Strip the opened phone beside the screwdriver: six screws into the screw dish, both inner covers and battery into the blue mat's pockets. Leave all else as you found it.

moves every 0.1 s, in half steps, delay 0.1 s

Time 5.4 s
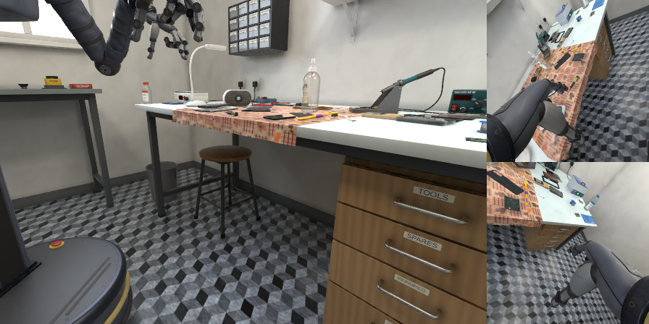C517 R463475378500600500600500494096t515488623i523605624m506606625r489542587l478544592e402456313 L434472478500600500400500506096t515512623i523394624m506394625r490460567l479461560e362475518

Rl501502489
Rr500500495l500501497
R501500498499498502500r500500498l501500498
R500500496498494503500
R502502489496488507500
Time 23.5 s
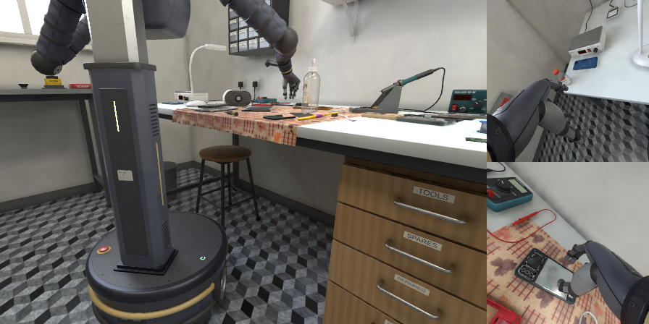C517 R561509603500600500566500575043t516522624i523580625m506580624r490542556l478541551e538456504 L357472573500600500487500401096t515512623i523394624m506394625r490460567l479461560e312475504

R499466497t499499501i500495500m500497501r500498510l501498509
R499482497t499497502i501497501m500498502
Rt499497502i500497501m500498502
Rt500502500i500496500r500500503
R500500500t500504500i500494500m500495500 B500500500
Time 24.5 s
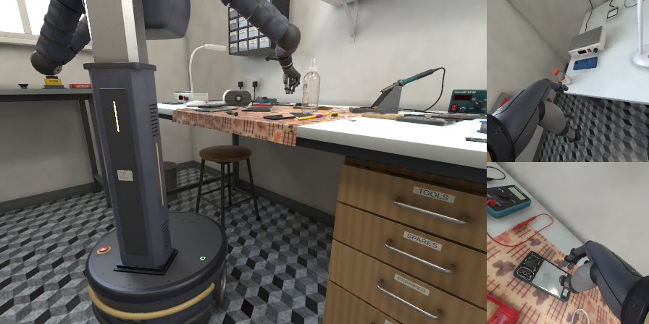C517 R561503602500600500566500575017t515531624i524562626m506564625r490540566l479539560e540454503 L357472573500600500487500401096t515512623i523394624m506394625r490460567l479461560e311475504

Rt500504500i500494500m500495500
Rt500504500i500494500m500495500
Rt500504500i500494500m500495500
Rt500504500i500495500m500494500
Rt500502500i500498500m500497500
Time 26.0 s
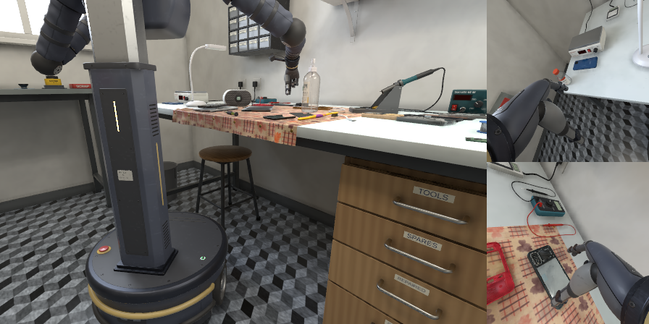C517 R560505602500600501516499599096t515488623i524606624m506606626r490540566l479539560e544451499 L357472573500600500487500401096t515512623i523394624m506394625r490460567l479461560e312475504

R498502496500462500500
R497504498500462500500
R497506498500464500500
R497504498500464500500
R498504499501462498500
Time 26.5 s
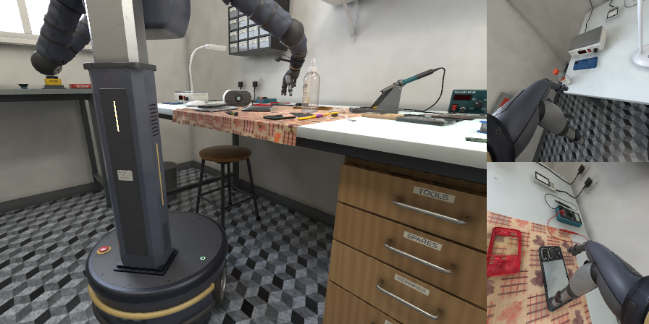C517 R559506601499600501481499598096t515488623i524606624m506607626r490540566l479539560e543450502 L357472573500600500487500401096t515512623i523394624m506394625r490460567l479461560e312475504

R498504499501462498500
R497504498500464500500
R498504499500464500500
R498510499500470500500
R497520498500484500500
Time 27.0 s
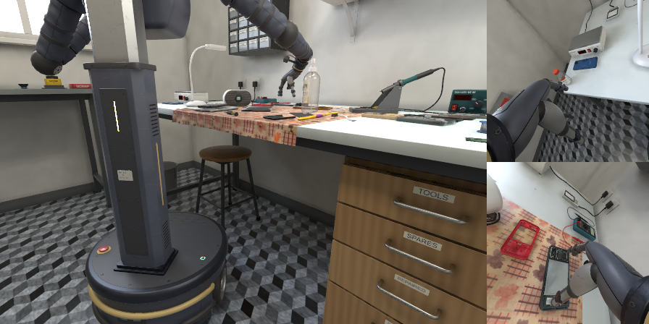C517 R558507601499600502449498586096t515488623i524606624m506607626r490540566l479539560e539450510 L357472573500600500487500401096t515512623i523394624m506394625r490460567l479461560e312475504

R498526496500494500500
R499530497
R500522500
hold
R500502500
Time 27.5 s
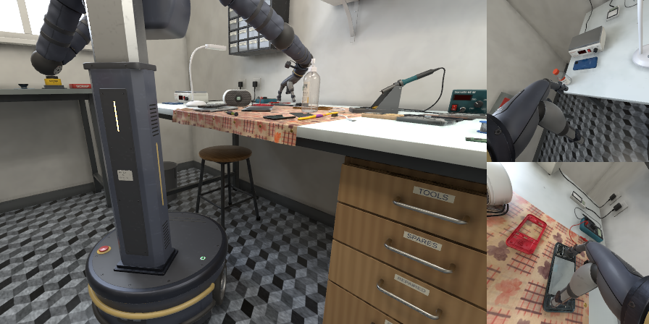C517 R558514600498600502444498583096t515488623i524606624m506607626r490540566l479539560e536451515 L357472573500600500487500401096t515512623i523394624m506394625r490460567l479461560e311475504

hold
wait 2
R500504500
R500508500
R500508500
R500508500
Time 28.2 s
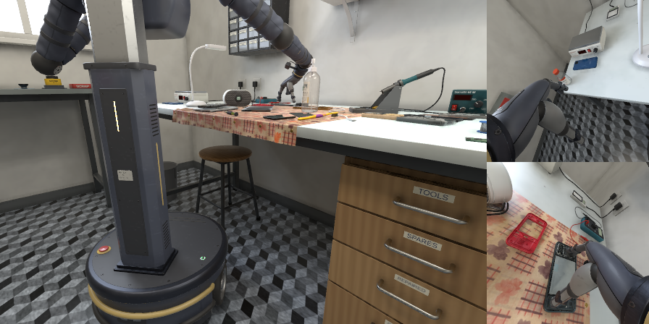C517 R558515600499600501444498583096t515488623i524606624m506607626r490540566l479539560e536451515 L357472573500600500487500401096t515512623i523394624m506394625r490460567l479461560e312475504

R500510500
R500510500
R500510500
R500508500
R500508500
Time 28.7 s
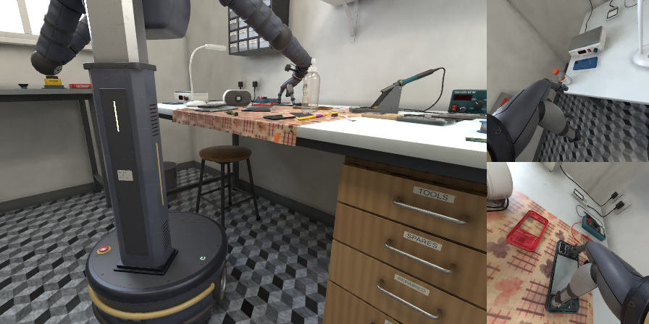C517 R558517600499600502444498583096t515488623i524606624m506607626r490540566l479539560e535451517 L357472573500600500487500401096t515512623i523394624m506394625r490460567l479461560e312475504

hold
Rm500499500
hold
hold
R498508499498506499500
R498508499500512500500m499500500
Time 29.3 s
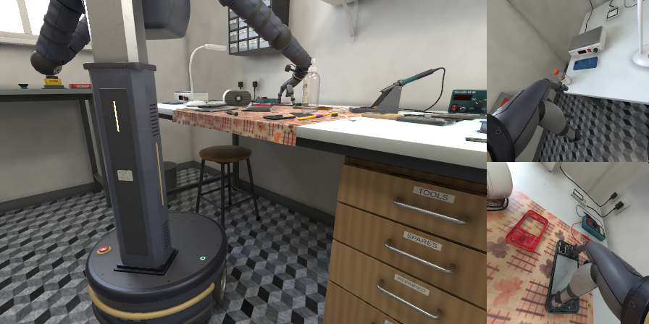C517 R558517600498600502444497583096t515487623i524606624m507606625r490540566l479539560e534451517 L357472573500600500487500401096t515512623i523394624m506394625r490460567l479461560e312475504

R499508497500516500500
R499508497498518499500t501502501
R497508498499520502500
R497508498499522502500t503502501
R498508496500522500500
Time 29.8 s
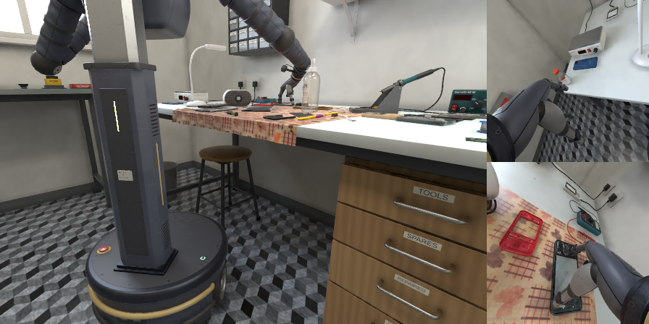C517 R557518600499600503457497590096t512487622i524606624m506607625r490540566l479539560e537454510 L357472573500600500487500401096t515512623i523394624m506394625r490460567l479461560e312475504

R496508495500524500500t505502501m499498501
R493508496499528502500t506502501e513500468
R493508496499528502500t506503501
R494508494499528502500t505503501
R494508494498530499500t505503501
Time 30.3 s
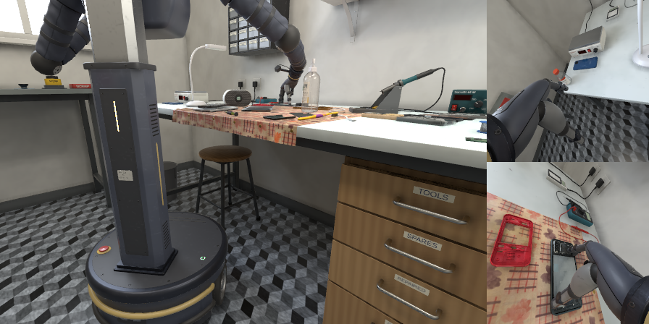C517 R556518600499600503479497598096t514487623i524606624m506607625r490540566l479539560e540455502 L357472573500600500487500401096t515512623i523394624m506394625r490460567l479461560e311475504

R494508494500530500500
R494508494499532502500m499497501
R491508492499532502500
R492508490500534500500
R493508486500536500500
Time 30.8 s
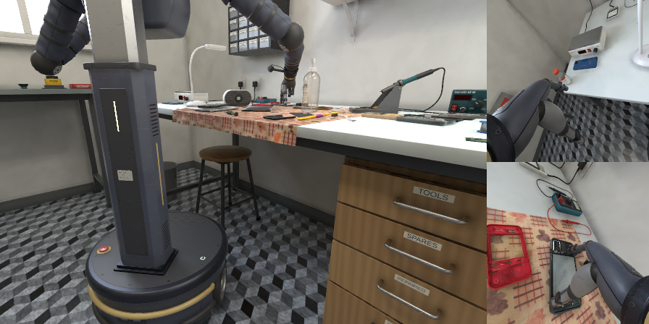C517 R555517598500600503506497600096t516488623i524606624m506607625r490540566l479539560e542455496 L357472573500600500487500401096t515512623i523394624m506394625r490460567l479461560e312475504

R490508482500538500500t503502501
R489510476499534502500
R488510474499530502500t502502500
R491510473500522500500t502501500
R491510473500512500500
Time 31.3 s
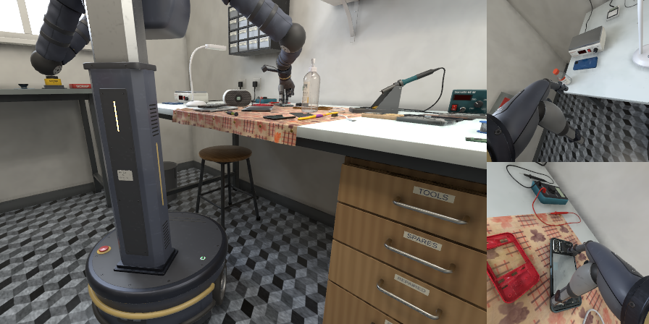C517 R552517594501600503537497593096t516490624i524606624m506606626r490540566l479539560e542457490 L357472573500600500487500401096t515512623i523394624m506394625r490460567l479461560e311475504

R489510469t503498499m500500499
R490510467t502497498m501500499
R492508469t500497498m501498500
R493506470t498498500
R492506471m500495502
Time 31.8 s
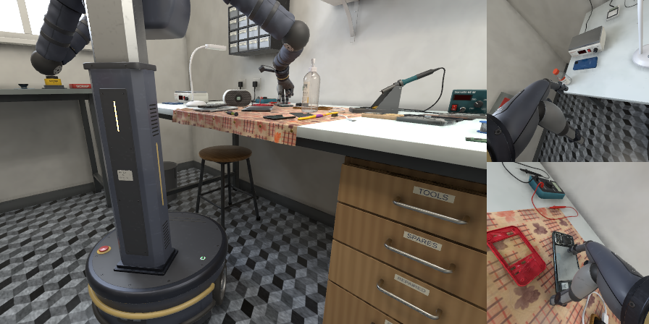C517 R550518586501600503541496591096t518489622i524606624m507610624r490540566l479539560e544456483 L357472573500600500487500401096t515512623i523394624m506394625r490460567l479461560e312475504

R493504474t498500501m499494502
R495504482m499493502
Rt499500500m499492502
R499506497m500492501
Rm500491501
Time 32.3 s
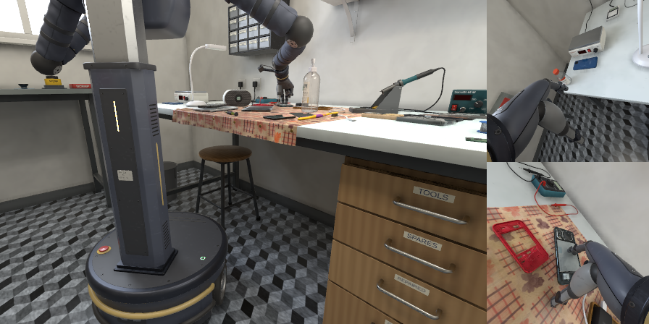C517 R549518582502600504541496591096t516488623i524606624m506609625r490540566l479539560e545454479 L357472573500600500487500401096t515512623i523394624m506394625r490460567l479461560e312475504

hold
hold
Rm500493502
R498500496
R498490496m499492502
R501484503497498501500
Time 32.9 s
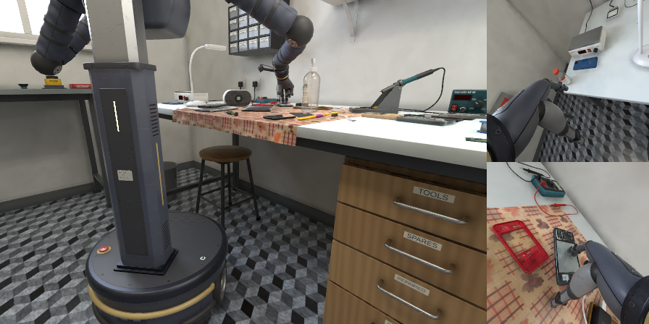C517 R549517581501600503541496591096t515488623i524606624m506604626r490540566l479539560e545454479 L357472573500600500487500401096t515512623i523394624m506394625r490460567l479461560e311475504

R504480517497490501500m500501500
R505486529496480502500m500506499
R506494542494472501500
R508498550496468500500m500504499
R507500552497468501500
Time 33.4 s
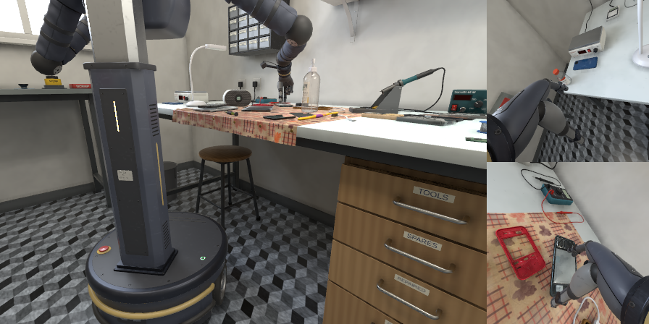C517 R550514589500600500525500597096t515488623i524606624m506605626r490540566l479539560e546452485 L357472573500600500487500401096t515512623i523394624m506394625r490460567l479461560e312475504

R508500550497466501500
R508498550496466500500
R506500547496470500500
R503506535497476501500
R503512521500486500500
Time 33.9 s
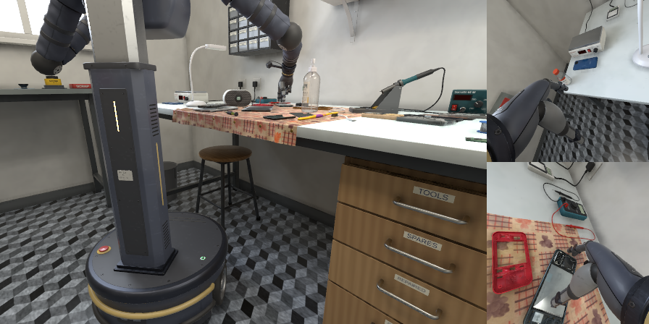C517 R552514602500600496496504600096t515488623i524606624m506606625r490540566l479539560e541453502 L357472573500600500487500401096t515512623i523394624m506394625r490460567l479461560e311475504

R502516508500494500500
R500514500
R500510500
R500510500
R500508500
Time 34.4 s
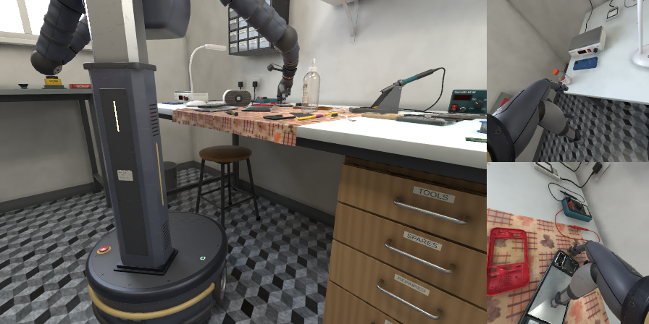C517 R552518604500600496491504599096t515488623i524606624m506606625r490540566l479539560e538454507 L357472573500600500487500401096t515512623i523394624m506394625r490460567l479461560e311475504

R501506498
hold
hold
hold
R503506488498506499500
R504506479498510499500
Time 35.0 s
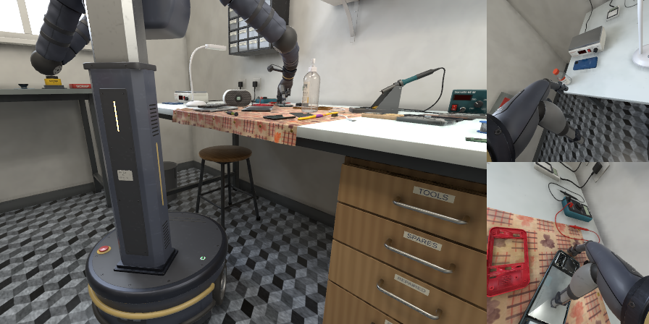C517 R552518604500600496492504600096t515488623i524606624m506607625r490540566l479539560e538455507 L357472573500600500487500401096t515512623i523394624m506394625r490460567l479461560e312475504

R504504479500512500500m500499500
R502504482500514500500
R502504482499516502500
R502504482499516502500m500499501
R504504476498516499500t501500500
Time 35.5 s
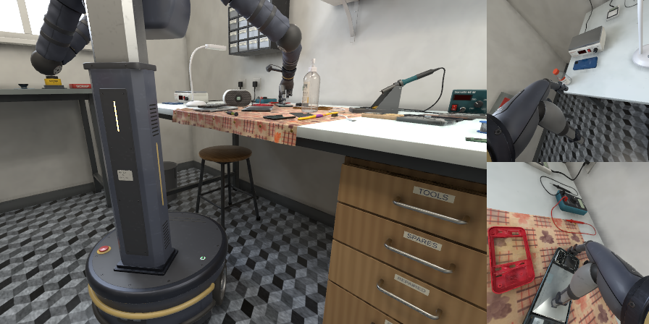C517 R553518599499600496504504600096t514488623i524606624m506607625r490540566l479539560e540455501 L357472573500600500487500401096t515512623i523394624m506394625r490460567l479461560e312475504

R501504472498516499500m500498501
R499504468500514500500e516490468
R497506467499510502500m500497500
R496506466499506502500m500497500
R494504468t501500499
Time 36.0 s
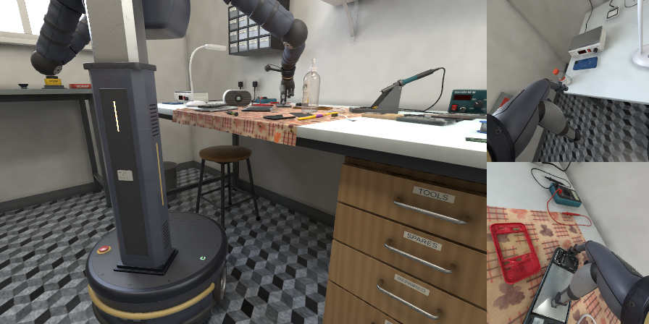C517 R553518592499600497516503599096t515488623i524606624m507608625r490540566l479539560e544453493 L357472573500600500487500401096t515512623i523394624m506394625r490460567l479461560e312475504

R495504471
R496504473t501501499m500497501
R497504475t501502500
R496504476t501504501m500496501
R497504479
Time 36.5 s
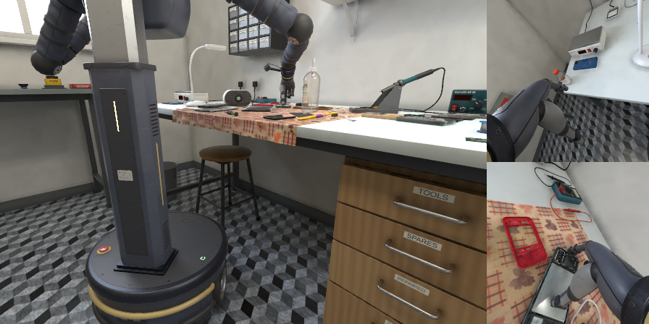C517 R552518585499600497516503599096t516488622i524606624m507607625r490540566l479539560e547450486 L357472573500600500487500401096t515512623i523394624m506394625r490460567l479461560e312475504

R496504483t500503501
R498504489
Rt499503501i500499501
Rm500496501
hold
Rm499496501
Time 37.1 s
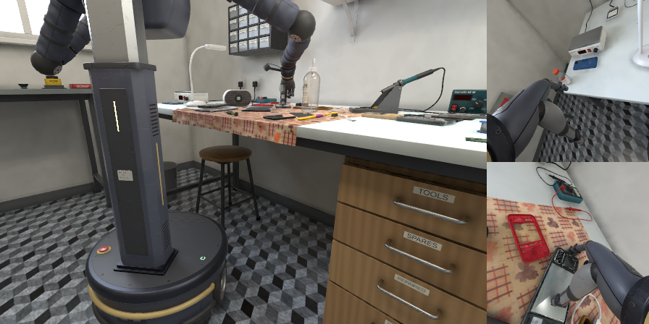C517 R551518583499600497516503599096t516490623i524606624m507607625r490540566l479539560e548449483 L357472573500600500487500401096t515512623i523394624m506394625r490460567l479461560e312475504

hold
Rm499496500
Rm500496500
Rt499502500
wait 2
R500504488498502499500t500502501
R499504480498506499500m500497501
R498504473500508500500
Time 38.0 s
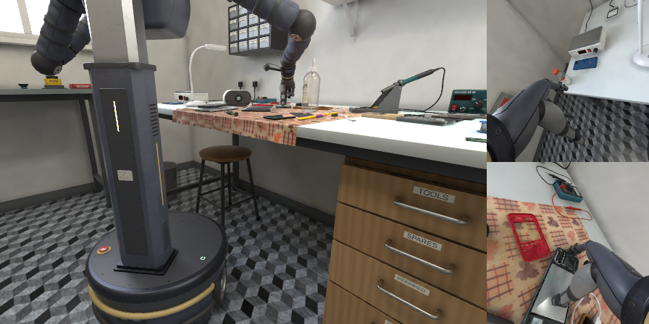C517 R551518582500600496518504598096t515491623i524606624m506606625r490540566l479539560e548448483 L357472573500600500487500401096t515512623i523394624m506394625r490460567l479461560e312475504

R498506470500508500500
R499506468499506502500
R497506467499504502500
R496506462
R494506461
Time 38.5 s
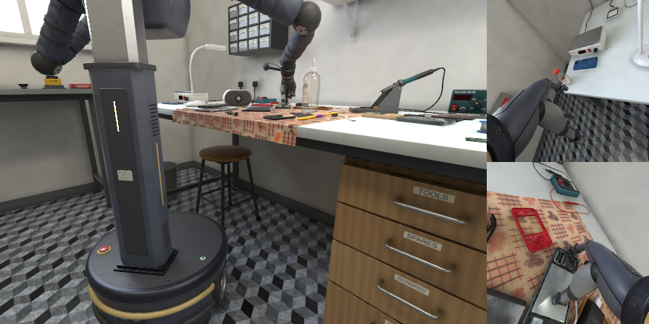C517 R551518574499600497523504597096t515491623i524606624m506606625r490540566l479539560e550444477 L357472573500600500487500401096t515512623i523394624m506394625r490460567l479461560e312475504

R494506458
R493506455
R493506455
R492506457
R492506457t501501500
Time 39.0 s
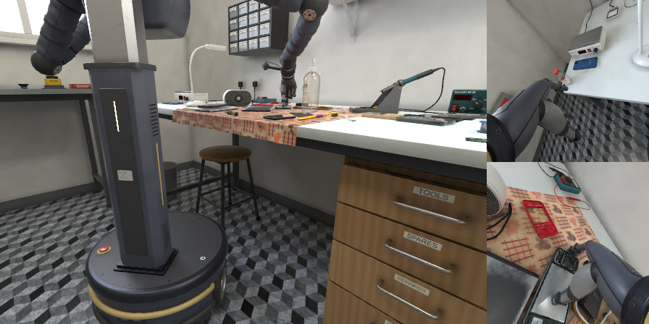C517 R549518563499600497523504597096t515491623i524606624m506606625r490540566l479539560e553435470 L357472573500600500487500401096t515512623i523394624m506394625r490460567l479461560e312475504

R492506454
R492506454
R492506457
R494506458500502500500
R493506460t499501500m501497500
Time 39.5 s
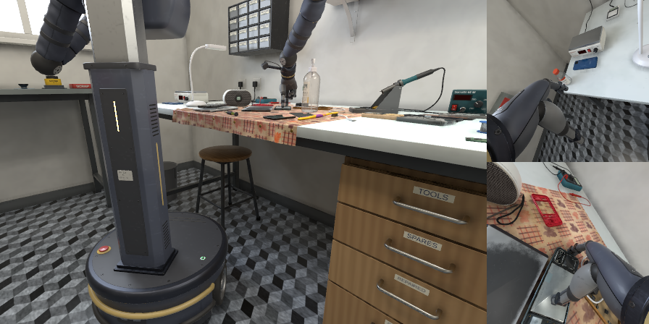C517 R547518553499600497523503597096t516491623i524606624m506606625r490540566l479539560e556422468 L357472573500600500487500401096t515512623i523394624m506394625r490460567l479461560e312475504

R493506462
R495506463499502502500
R496506466499504502500
R498504470500504500500m500497501
R500504471500504500500
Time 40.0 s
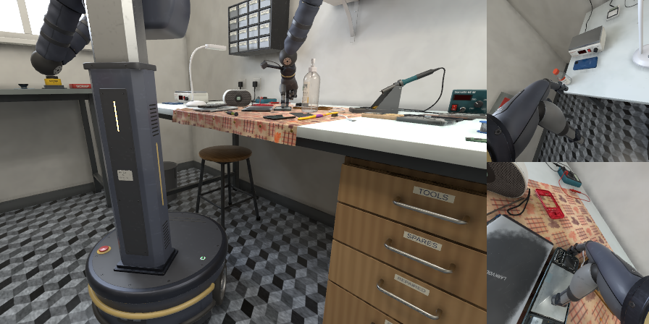C517 R546518544499600496526504597096t516491623i524606624m507607625r490540566l479539560e557408473 L357472573500600500487500401096t515512623i523394624m506394625r490460567l479461560e312475504

R499504476500504500500
R498504484m499497501
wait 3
Ri500498500
hold
Ri499497501
Ri499496502m499496501
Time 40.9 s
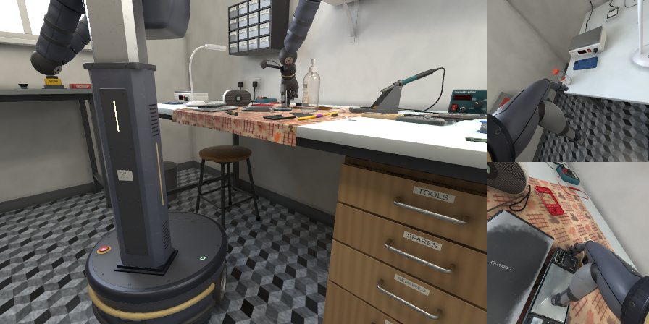C517 R546518540499600497527504596096t515491623i524605624m507607625r490540566l479539560e557405473 L357472573500600500487500401096t515512623i523394624m506394625r490460567l479461560e312475504

Ri499494502
Ri500493502
Rm500497500
Rm500498500
Ri500495501
hold
Rm500499500
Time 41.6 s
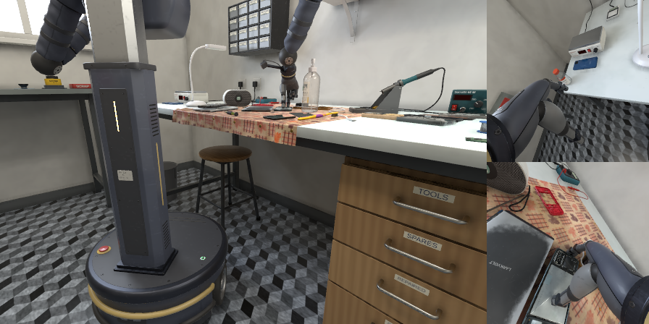C517 R546518540499600497528503596096t515490623i523601625m506604626r490540566l479539560e557405473 L357472573500600500487500401096t515512623i523394624m506394625r490460567l479461560e312475504

Ri500495501m500501500
hold
Ri499494501
hold
Ri499494502m500501500
Ri499494502
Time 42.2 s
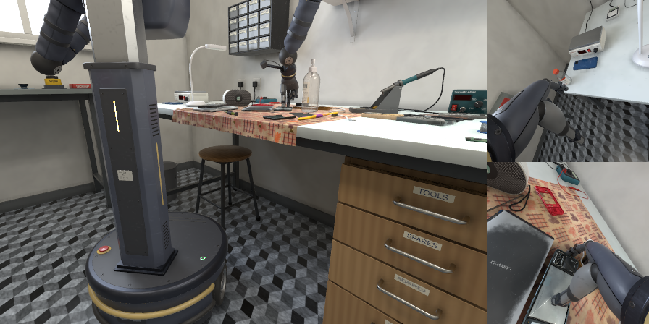C517 R546518540499600497528503596096t515491623i523599626m506605625r490540566l479539560e556405473 L357472573500600500487500401096t515512623i523394624m506394625r490460567l479461560e312475504

Ri500493502
Rm500502500
Ri500494501
Ri500496501
hold
Ri500497500
Ri500497500m501500500
Ri500498500
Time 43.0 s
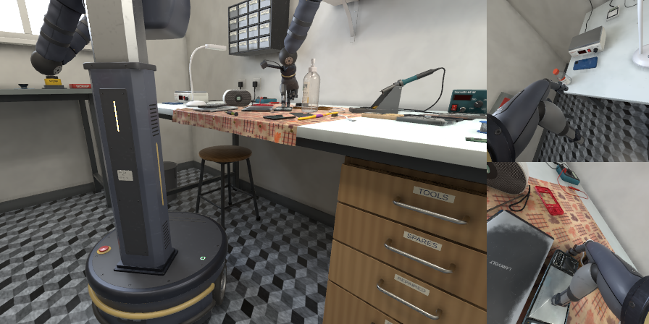C517 R546518540499600497528504596096t515491623i523598626m506607625r490540566l479539560e557405473 L357472573500600500487500401096t515512623i523394624m506394625r490460567l479461560e312475504

hold
hold
Ri499497501
Rm500499500
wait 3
Rm500499500
hold
hold
Ri500498500
Rm500499500
hold
hold
Ri500497501
hold
Ri500496501
Rt501501500
Ri500496501
hold
Ri500496501
hold
Rm499500501
R497504493
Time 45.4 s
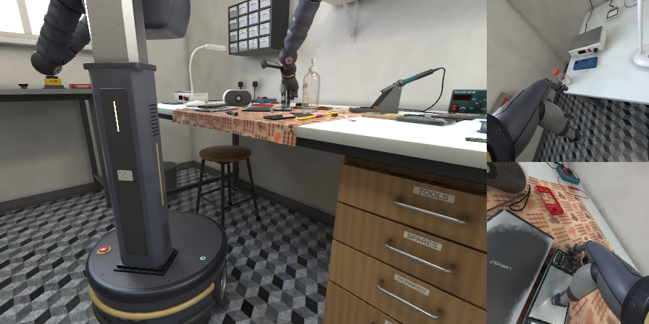C517 R546518540499600496528504596096t516491623i523599626m507606625r490540566l479539560e557405473 L357472573500600500487500401096t515512623i523394624m506394625r490460567l479461560e312475504

R496504488
R496506483
R495506478m500498500
R496506473
R495504471m500497500
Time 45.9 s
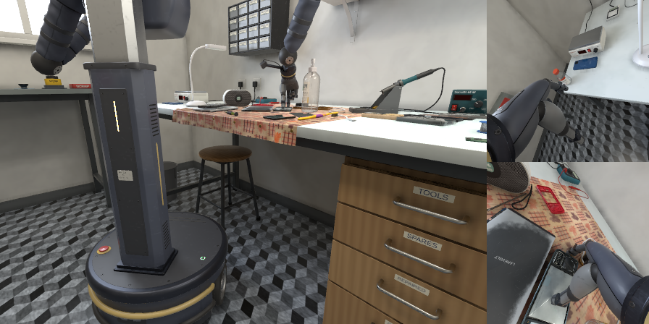C517 R546518537499600496528504596096t516491623i524599626m506608625r490540566l479539560e556403473 L357472573500600500487500401096t515512623i523394624m506394625r490460567l479461560e312475504

R493504470t499501500
R493506470
R494506465499506502500i499496501m501499501
R495504463499514502500t499502501
R497504465500516500500
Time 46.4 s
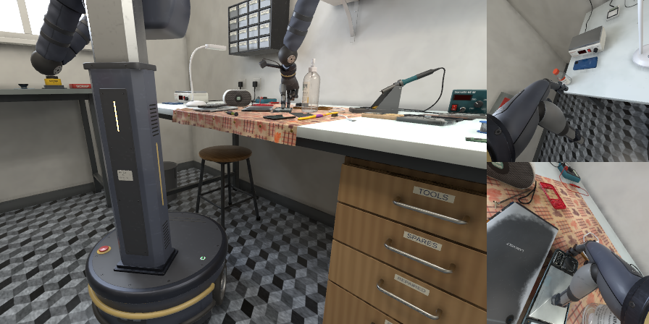C517 R545518530499600496529504596096t515491623i524599626m506607625r490540566l479539560e556400472 L357472573500600500487500401096t515512623i523394624m506394625r490460567l479461560e312475504

R497506465500516500500t500502500i499497500
R496506466499514502500t501501500i499498500
R492506469499510502500m499498500
R492506471m499497500
R491504473i500498501
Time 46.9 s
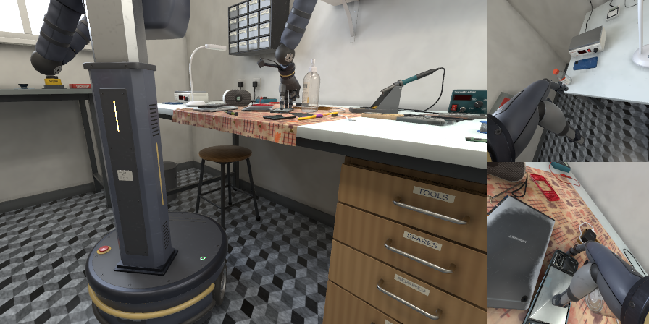C517 R544518522499600497541503591096t515491623i522598626m507607626r490540566l479539560e556398472 L357472573500600500487500401096t515512623i523394624m506394625r490460567l479461560e312475504

R492504476499502502500t501501500
R492506478t501501500
R494506484500502500500
Ri501497500
Ri501498500
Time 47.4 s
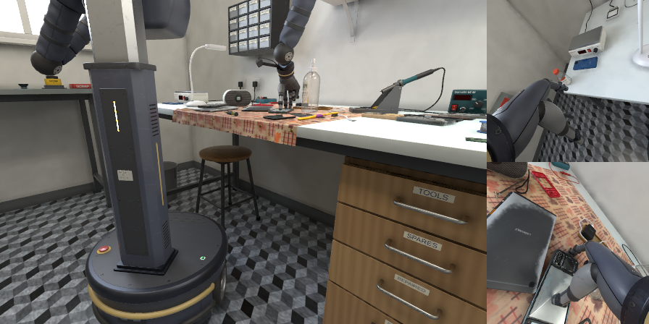C517 R542518517499600497543504590095t516492623i523599626m506605625r490540566l479539560e555397471 L357472573500600500487500401096t515512623i523394624m506394625r490460567l479461560e312475504

R499506494m500501500
hold
hold
Ri500497501
hold
Ri499496501
hold
Rt501501501
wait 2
Rt501501500m499501500
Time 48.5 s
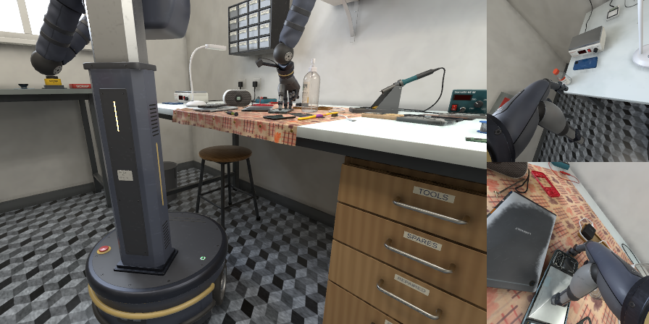C517 R542518517498600497543504590096t516491623i523598626m506606625r490540566l479539560e555397471 L357472573500600500487500401096t515512623i523394624m506394625r490460567l479461560e312475504

Ri500498500
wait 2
R497506491500504500500
R495506482500506500500t502501500i499497501
R491506477500506500500i499496501
R490504475500508500500m500499500
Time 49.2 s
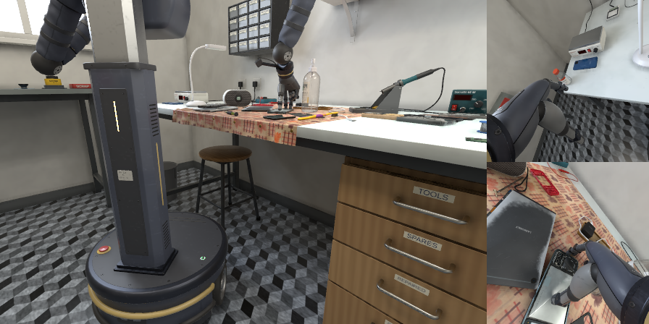C517 R542518515499600496545504589096t516492623i523599626m506608625r490540566l479539560e555397471 L357472573500600500487500401096t515512623i523394624m506394625r490460567l479461560e312475504

R490504472500508500500t502500500m501498500
R488504474502508501500i500495501
R488504471500510500500
R485504469500510500500m500499501
R483504468500508500500
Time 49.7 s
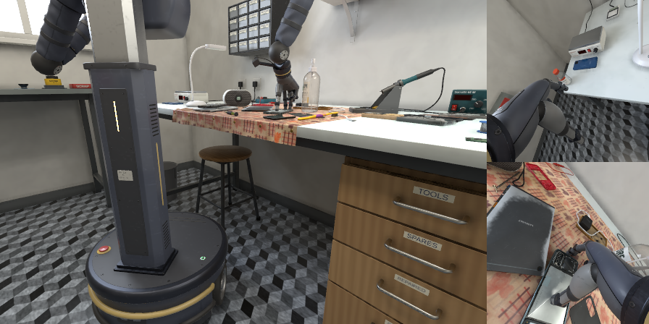C517 R539518508498600496552504586096t517491623i523598626m507607625r490540566l479539560e555397471 L357472573500600500487500401096t515512623i523394624m506394625r490460567l479461560e312475504

R483504468500508500500t500501500i499495501
R483506468499510502500
R483506468501510503500m500497500
R481504466499508502500
R481504466500506500500i500495501m500496501
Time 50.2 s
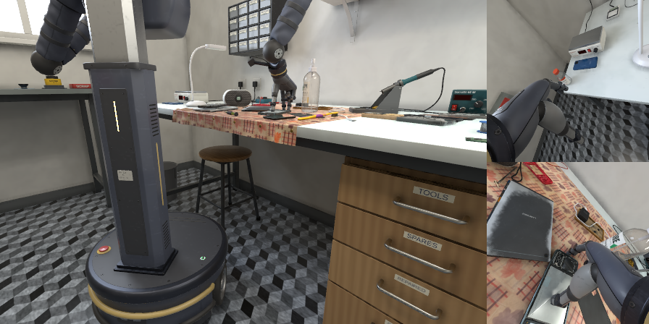C517 R535518500498600497558504581096t517491622i523597626m507607625r490540566l479539560e556398471 L357472573500600500487500401096t515512623i523394624m506394625r490460567l479461560e312475504

R480504468500504500500
R479506470499504502500m500499500
R481506474i500496501
R483504475t500501500
R484504478
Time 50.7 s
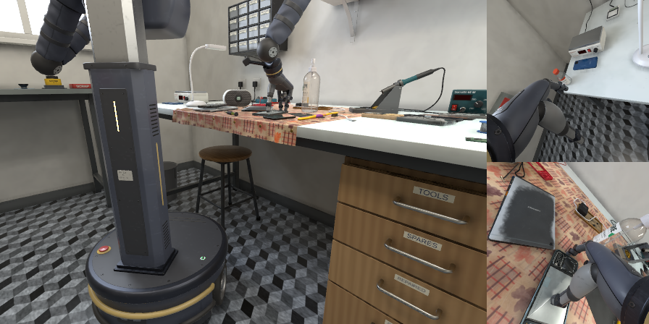C517 R530518493498600497561504579096t517491622i523597627m507606625r490540566l479539560e556400470 L357472573500600500487500401096t515512623i523394624m506394625r490460567l479461560e312475504

R482504479i500497500
R484504480m499499501
R488504485
R492504490i500497501
hold
